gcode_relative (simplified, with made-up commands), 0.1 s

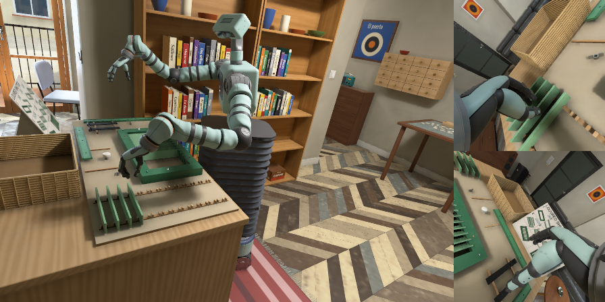R 613 -24 301, 0 0 -100, 70 72 0, 81, tips 13 -10 103, 18 89 104, 3 90 105. L 430 608 119, 0 -1 -100, -97 -25 1, 12, tips 12 -27 105, 20 -51 105, 5 -52 105. Base. Camera 261 1429 600, -15 -90 -40, -99 11 13

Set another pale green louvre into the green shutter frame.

T2 G91 G1 X-4.5 Y9.9 Z-7.8 A0.0 B0.0 C2.3 S11.5
